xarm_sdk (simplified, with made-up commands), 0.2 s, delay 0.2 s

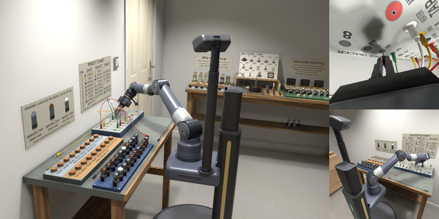R 643 -311 83, 45 50 -74, -75 66 -1, 10. Base. Camera -168 1675 767, 21 -93 -29, -97 -23 3
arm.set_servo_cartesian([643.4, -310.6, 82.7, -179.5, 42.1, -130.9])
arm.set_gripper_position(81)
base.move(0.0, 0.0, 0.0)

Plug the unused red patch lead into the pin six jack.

arm.set_servo_cartesian([642.8, -310.1, 72.8, -179.5, 42.1, -130.8])
arm.set_gripper_position(1)
